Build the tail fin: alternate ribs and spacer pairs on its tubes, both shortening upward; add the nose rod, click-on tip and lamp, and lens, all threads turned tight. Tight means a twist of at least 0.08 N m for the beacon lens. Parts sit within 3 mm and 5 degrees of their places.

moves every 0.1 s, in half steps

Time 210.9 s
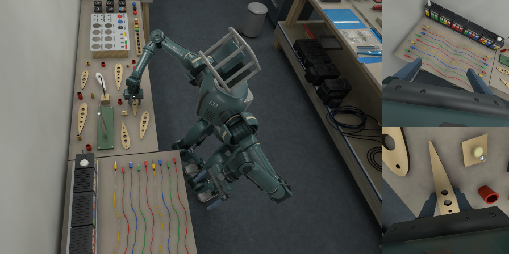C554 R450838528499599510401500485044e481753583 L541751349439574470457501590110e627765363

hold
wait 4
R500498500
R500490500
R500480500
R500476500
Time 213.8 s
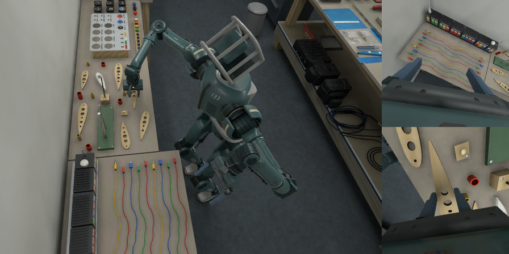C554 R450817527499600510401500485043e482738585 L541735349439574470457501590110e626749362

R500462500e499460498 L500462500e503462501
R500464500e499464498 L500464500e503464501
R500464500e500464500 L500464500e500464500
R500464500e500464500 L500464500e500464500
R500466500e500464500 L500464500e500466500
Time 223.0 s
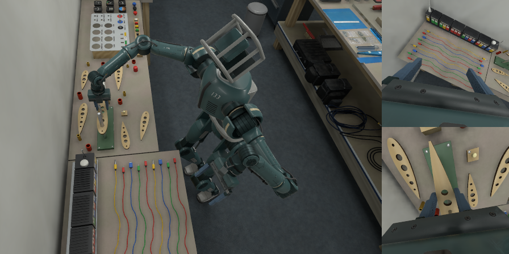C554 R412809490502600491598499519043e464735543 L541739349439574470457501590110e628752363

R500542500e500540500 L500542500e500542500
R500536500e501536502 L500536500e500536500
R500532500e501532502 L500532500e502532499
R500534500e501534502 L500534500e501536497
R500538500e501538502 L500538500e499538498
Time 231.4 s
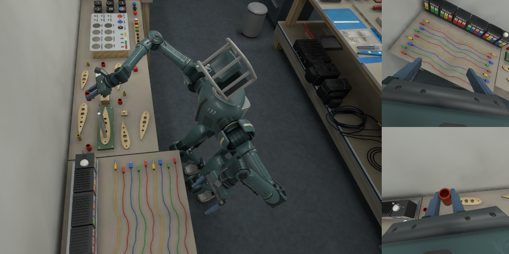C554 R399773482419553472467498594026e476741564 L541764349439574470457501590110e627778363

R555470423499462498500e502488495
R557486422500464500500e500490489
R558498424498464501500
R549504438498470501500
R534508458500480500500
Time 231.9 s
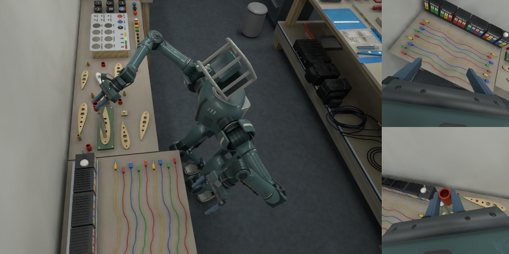C554 R414769462432552448438499579026e476739561 L541764349439574470457501590110e627778363

R516506477500490500500
R505502491
hold
hold
R498510501
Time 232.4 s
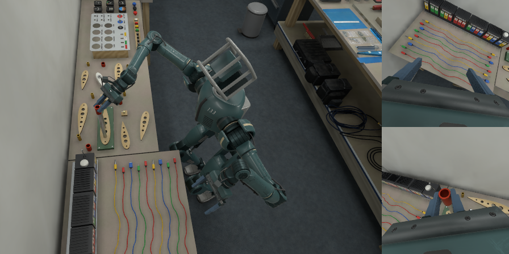C554 R416770459435552445435499576026e475740560 L541764349439574470457501590110e627778363

R498522501499500498500
R498532501
R500540500
R500560500e493516499
R500580500
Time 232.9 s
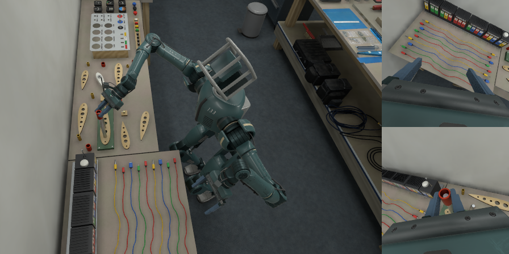C554 R415782459435552445435499576026e473743560 L541764349439574470457501590110e627778363

R500590500
R500592500
R500592500e484546494
R500590500e486544493
R500590500e486548489
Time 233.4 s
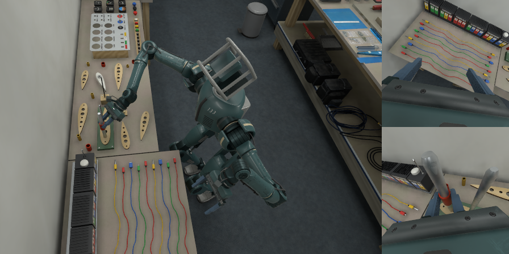C554 R415806459435552445435500576026e469755559 L541764349439574470457501590110e627778363

R500590500e489554494
R500582500e490552493
R500568500e493540490
R500546500e496526491
R500528500e498516495
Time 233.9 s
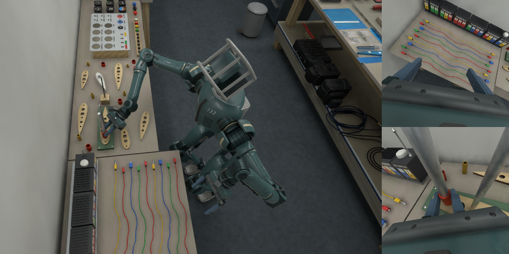C554 R415824459435552445435499576026e467767557 L541764349439574470457501590110e626779363

R500508500e499506498
Re499502498
R500502500
L500500500
R500502500500500500515
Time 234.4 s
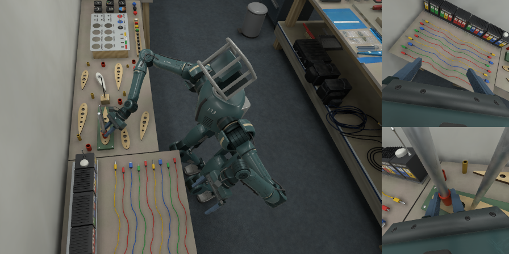C554 R415825459435552445435499576026e467768557 L541764349439574470457501590110e627778363

hold
hold
hold
R503496501500500500491
R512482512
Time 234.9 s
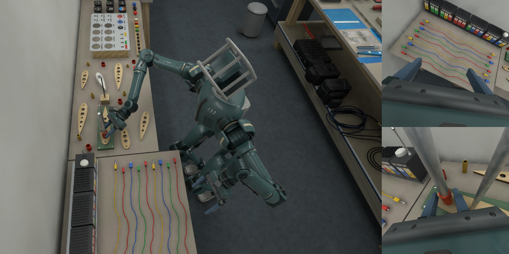C554 R416824459435552445435499576033e467768557 L541764349439574470457501590110e627778363

R525466526500498500500
R539458548502490499500
R545458565505484496500
R532450576506480495500e551470589
R511444574508478494500e554474581
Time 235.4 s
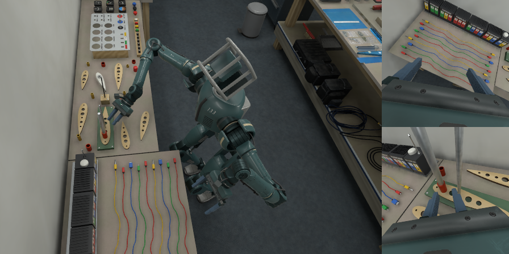C554 R425812475443556440426499568032e475761574 L541764349439574470457501590110e627778363

R482442563506480495500e543478557
R459442549505482496500e527486532
R442436546505484498500e515500519
R437434546505482498500e507508510
R440436547505482498500
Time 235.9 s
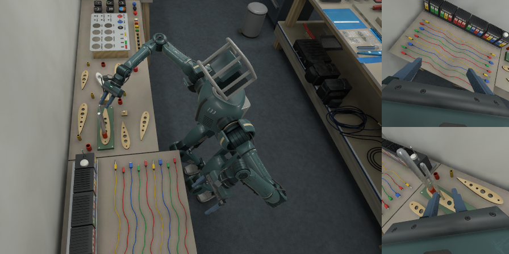C554 R412796489456561434416498555032e482759583 L541764349439574470457501590110e627778363

R440434547505482498500
R442436546507482497500
R440436547506480495500
R439436545505482498500
R439436545505484498500
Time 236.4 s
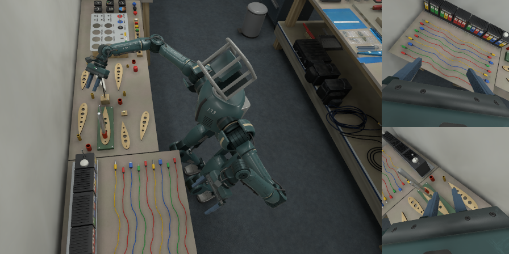C554 R396779501469566431408499540032e478757577 L541764349439574470457501590110e627778363

R448446541505486498500
R461460531504488498500
R478478519
hold
hold
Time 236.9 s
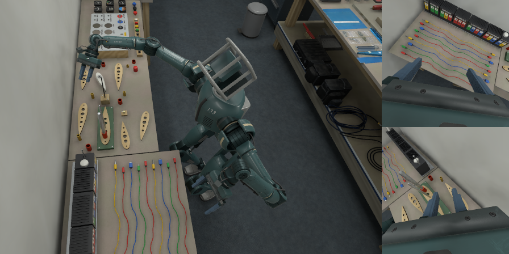C554 R390772506475568430406499533032e472754565 L541764349439574470457501590110e627778363

hold
hold
B500500506
B500500521
B500501540
B500501554
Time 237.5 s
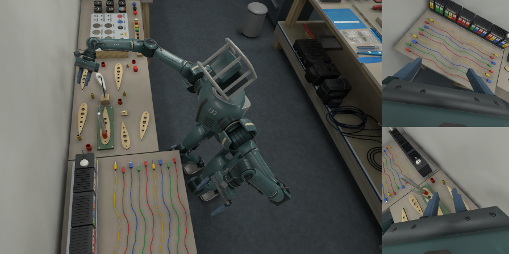C554 R389772496479567429404499528032e468754559 L550764347441574467451501587110e634778366

B500501560
B500500560
B500500552
B500501538
B500501519
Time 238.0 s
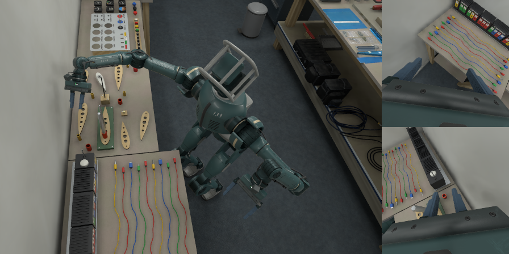C554 R391772458493568427400499508032e456754536 L578764344449574456435500576110e657778379

hold
hold
hold
hold
R497520499
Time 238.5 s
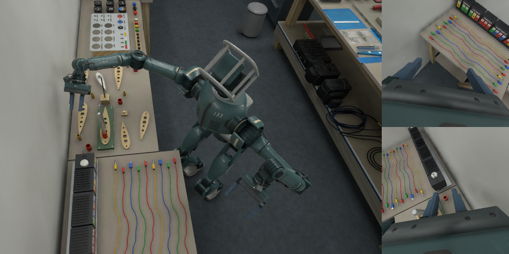C554 R392772456494568427400499508032e456754535 L579764344449574456435501576110e658778380

R491544500
R486570498
R483584497
R483594497
R481594497
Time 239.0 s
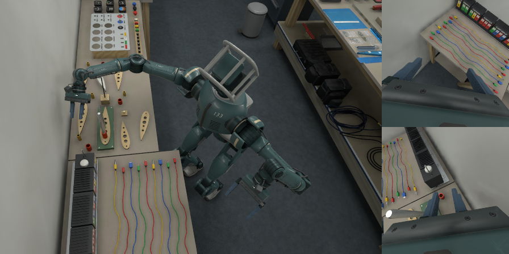C554 R388790456494568426400499507032e455761535 L579764344449574456435501576110e658778380

R481596497502498499500
R481594497
R483592497
R484590498
R488570497
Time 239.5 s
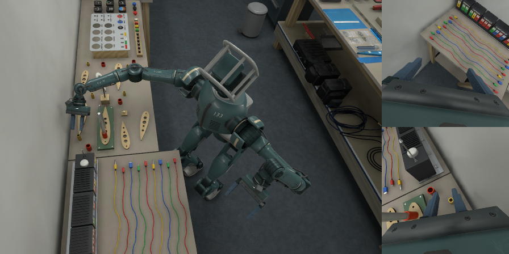C554 R383814455495568427400500506032e453773528 L579764344449574455435501576110e658778380

R492550497
R496524500
hold
R498500501
hold
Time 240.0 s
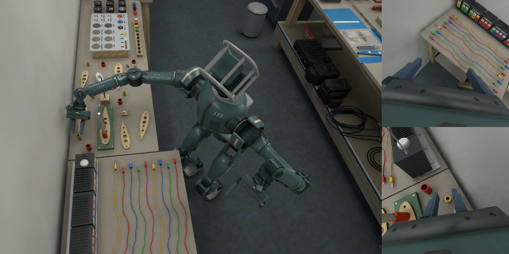C554 R382821455495568427400499506032e453777525 L579764344449574455435501576110e658778380

hold
R500518500
R500536500
R500542500
R498532501
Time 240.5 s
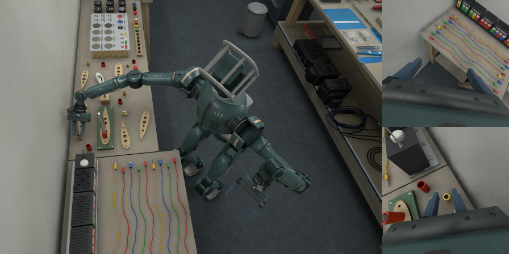C554 R382827455495568427400500506032e453780523 L579764344449574456435501576110e658778380

R498524501
R500518500
hold
R500502500
hold
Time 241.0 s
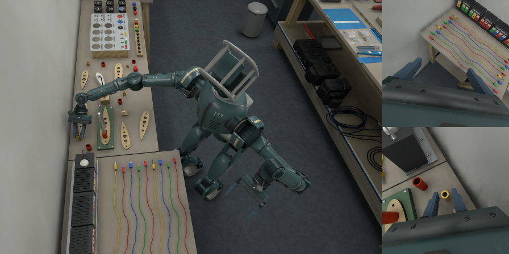C554 R382831455495568427400499506032e454782522 L579764344449574455435501576110e658778380

R500500500500500500477
hold
R500502500
hold
hold
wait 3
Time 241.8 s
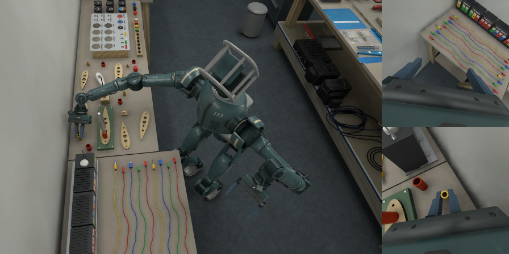C554 R382831455495568427400499506017e454782522 L580764344449574455435501576110e658778380

R501478502
R503452503502502499500
R512422508500504500500e499446557
R521408513500506500500e504440573
R525396517500510500500
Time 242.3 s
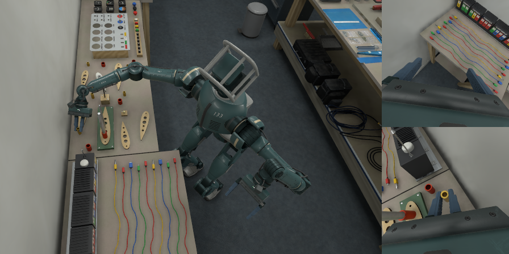C554 R385814457492569428401499511017e454772532 L579764344449574455435501576110e658778380

R527394516500510500500
R527396516500508500500
R527396516500508500500
R528394518499510498500
R531396519499510498500
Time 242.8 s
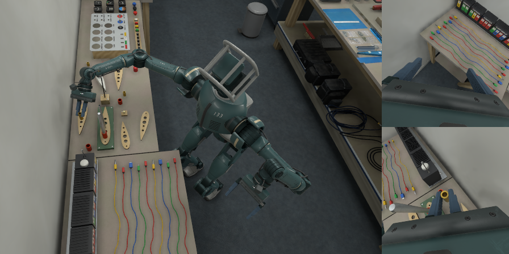C554 R392786462485569429402500520017e457761546 L579764344449574456435501576110e658778380

R539402524500510500500
R551416530500510500500
R568444540500512500500
R578470546500512500500
R569494541500510500500
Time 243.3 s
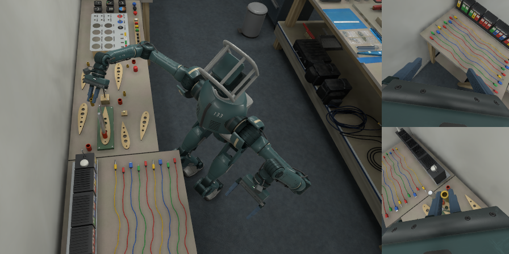C554 R409770471477568431405498531017e465758562 L580764344449574456435501576110e658778380

R551506530499506498500
R526510515
R509504505500500500500
hold
hold
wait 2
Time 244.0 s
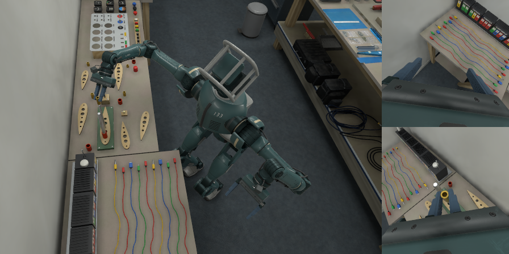C554 R414771474476568431405499532017e468761568 L579764344449574455435501576110e658778380

R499510498
R499518498
R500524500
R500526500
R502536499
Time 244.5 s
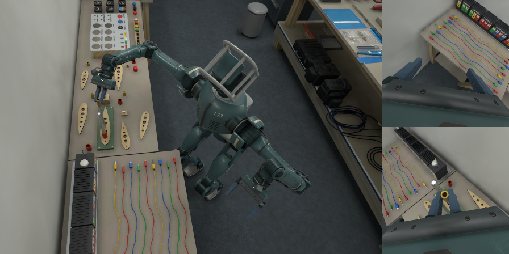C554 R414776474476568431405499532017e469763569 L579764344449574455435501576110e658778380

R502550499
R500566500499500498500
R500578500
R500582500
R500584500
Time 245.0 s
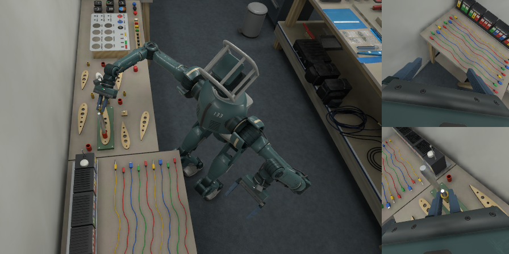C554 R414794474476568431405500532017e470767572 L579764344449574456435501576110e658778380

R500584500
R500586500
R500582500e499502498 Le502500499
R501582502
R500570500
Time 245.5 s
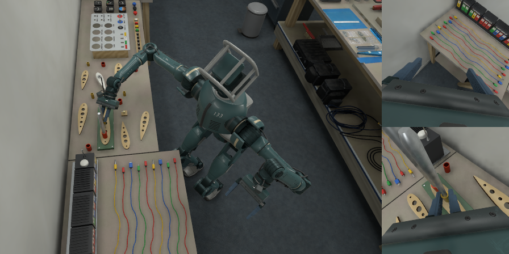C554 R414816474476568431405500532016e470769572 L579764344449574455435501576110e658778380

R501560502
R500538500
R500522500
R500508500
hold
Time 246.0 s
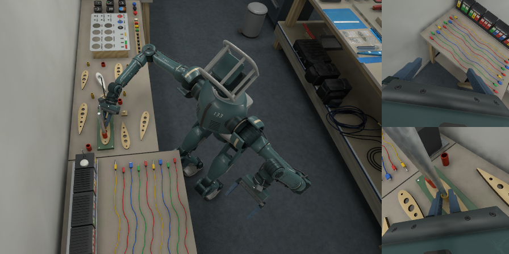C554 R414825474476568431405500532016e469770571 L580764344449574455435501576110e658778380

hold
R500502500502500499516
hold
hold
hold
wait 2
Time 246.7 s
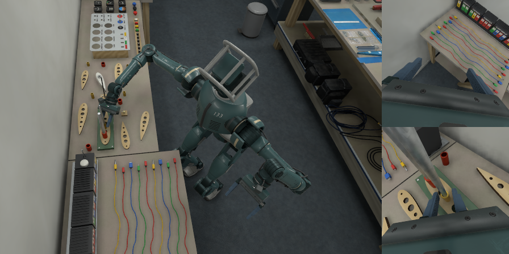C554 R414826474476569431405500532032e469770570 L579764344449574455435501576110e658778380

R503490507500500500519
R508472523500498500500
R518468549506496499500
R530482576516490497500
R536496596524486496500
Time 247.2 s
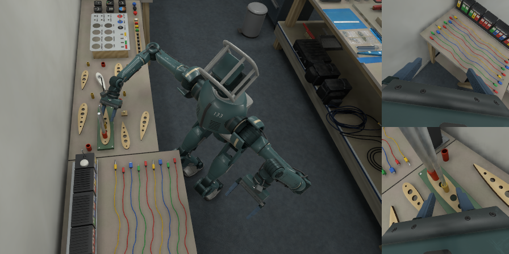C554 R418821484479572434404499529051e475772578 L579764344449574456435501576110e658778380

R538502604528486494500
R539504605530486493500
R539504607530484493500e545522532
R538506608530484493500
R531506609530484493500
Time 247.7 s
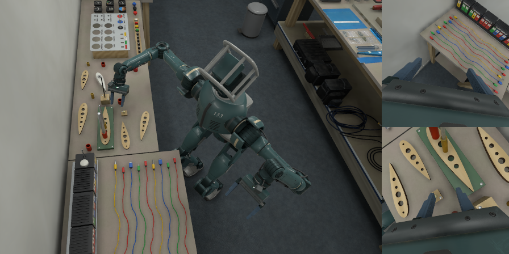C554 R428821512491588453401498515051e488777588 L579764344449574456435501576110e658778380

R521508611532484494500
R509512612532484494500
R494514614531484497500
R480516612532484499500e503502501
R470518610532484499500e494502496
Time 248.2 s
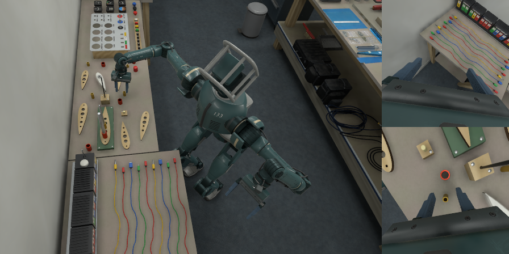C554 R429824542499598479400499501051e493778591 L579764344449574455435501576110e658778380

R464518606530484499500
R462518605531484501500
R461518603529484502500
R463516589525486502500
R470512570521490502500
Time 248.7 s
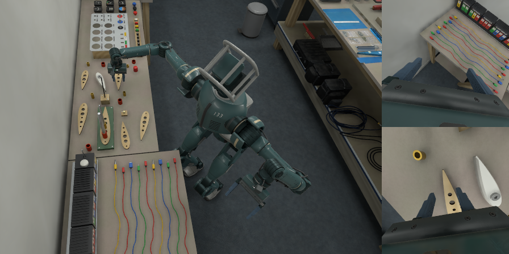C554 R419829569500600504401500486051e490776589 L579764344449574455435501576110e658778380

R482506543514494502500
R493502519507498501500
hold
hold
hold
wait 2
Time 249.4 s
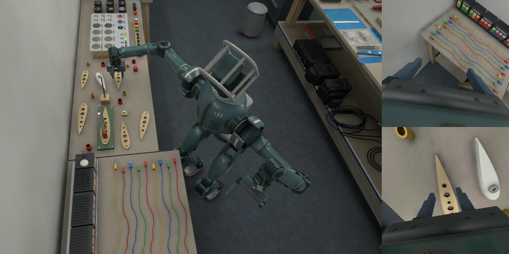C554 R417829574499599510401500484051e489775589 L579764344449574455435501576110e658778380

R499500498
hold
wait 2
R500518500
R500534500
R500536500
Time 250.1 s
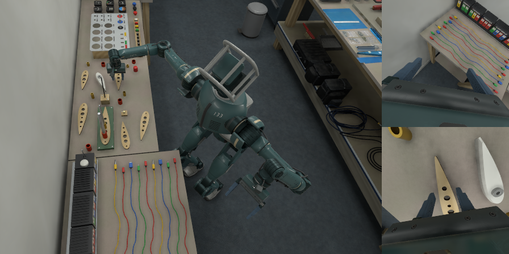C554 R417834574499599510401500484051e489775588 L579764344449574455435501576110e658778380

R500528500
R500520500e499508498
R500516500
R500508500
hold
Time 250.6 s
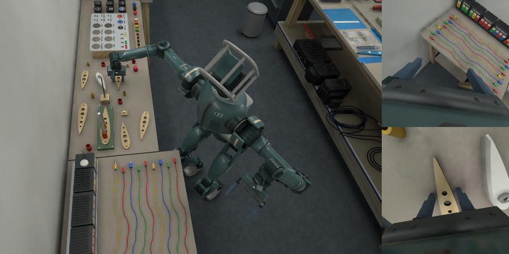C554 R417838574499599510401500484051e489776588 L579764344449574455435501576110e658778380

R500500500
R500500500500500500473
hold
R500502500
hold
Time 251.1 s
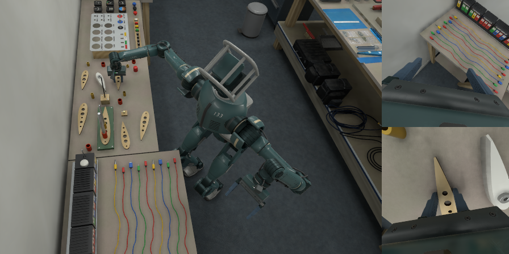C554 R417838574499599510401500484037e489776588 L580764344449574456435501576110e658778380

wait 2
R500500500
R500490500
R500480500
R500476500
R500478500
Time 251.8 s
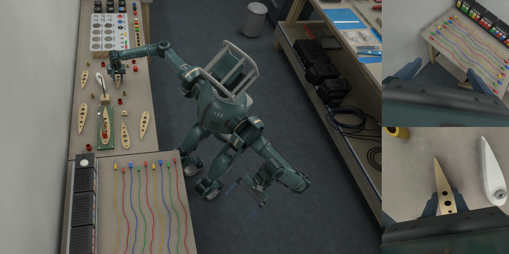C554 R417835574499599510401500484037e489776588 L579764344449574455435501576110e658778380

R500486500
hold
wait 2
R500498500 L500498500
R500490500e500490500 L500490500e499492498
R500478500e500478500 L500478500e500480500
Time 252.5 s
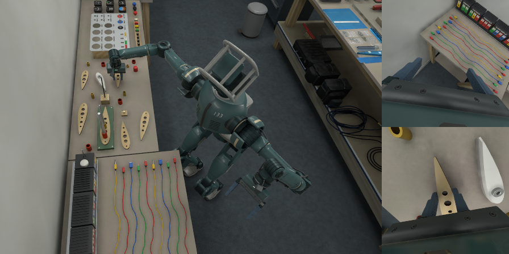C554 R417833574499599510401500484037e489775589 L579763344449574456435501576110e658777380

R500468500e499466498 L500466500e500466500
R500458500e500456500 L500458500e501458502
R500450500e500452500 L500450500e500450500
R500442500e500452500 L500444500e498446496
R500448500e500458500 L500450500e498452496
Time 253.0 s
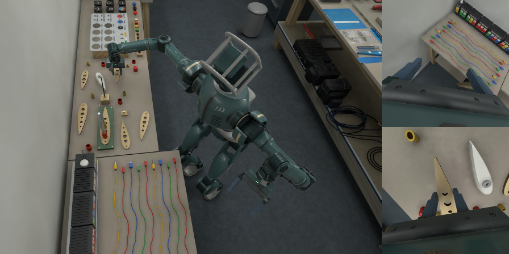C554 R417820574499599510401500484037e489764589 L579751344449574455435501576110e658766379

R500460500e500464500 L500462500e500462500
R500464500e499466498 L500464500e500466500
R500458500e500458500 L500458500e500460500
R500456500e500454500 L500456500e500456500
R500458500e500456500 L500458500e500456500
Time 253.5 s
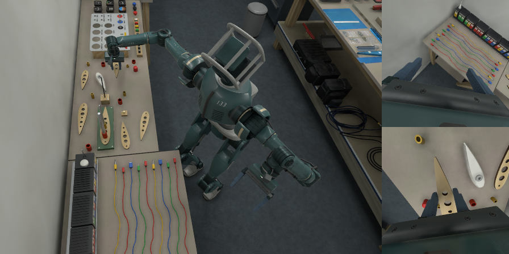C554 R417809574499599510401500484037e489753589 L579740344449574456435501576110e658754379

R500460500e500460500 L500460500e500460500
R500462500e500460500 L500464500e501462502
R500458500e500456500 L500458500e501458502
R500454500e500454500 L500454500e500456500
R500452500e500452500 L500450500e500452500
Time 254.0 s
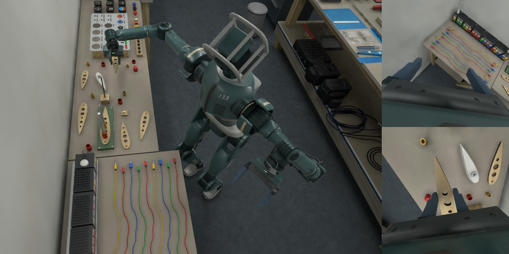C554 R417798574499599510401500484037e489742588 L579729344449574456435501576110e658743379

R500454500e500452500 L500454500e500454500
R500456500e500454500 L500456500e500456500
R500456500e500456500 L500458500e501458502
R500464500e500456500 L500466500e503462503
R500476500e500464500 L500476500e504472505
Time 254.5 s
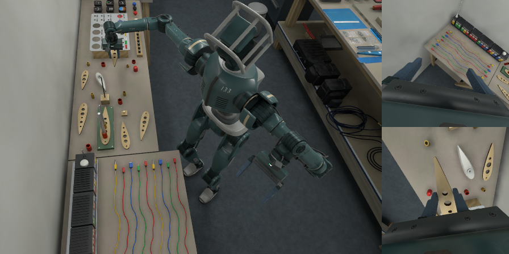C554 R417786574499599510401500484037e489729589 L579717344449574456435501576110e658731379

R500486500e500480500 L500486500
hold
hold
hold
hold
hold
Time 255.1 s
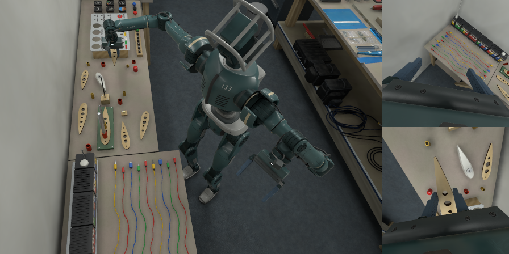C554 R417785574499599510401500484037e489727588 L579716344449574456435501576110e658730380

R500496491500508500500
R501494482500518500500
R498492472500528500500
R498490466500534500500
R499490463500536500500
